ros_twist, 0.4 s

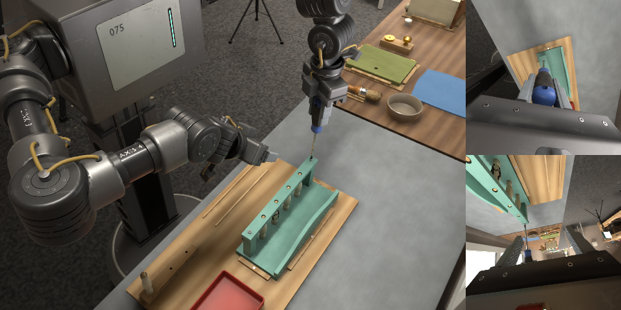R 429 57 234, -9 70 -71, -99 -13 0, 84. L 490 201 281, 1 0 -100, 92 -38 0, 33. Base. Camera 860 -433 925, -49 47 -74, 71 71 -2

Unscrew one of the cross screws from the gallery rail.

right_twist: {linear: {x: 0.000, y: 0.000, z: 0.000}, angular: {x: 0.00, y: 0.00, z: 0.00}}
right_gripper: {position: 0.084}
left_twist: {linear: {x: 0.004, y: -0.004, z: 0.000}, angular: {x: -0.01, y: 0.02, z: 2.01}}
left_gripper: {position: 0.000}
cmd_vel: {linear: {x: 0.000, y: 0.000}, angular: {z: 0.000}}
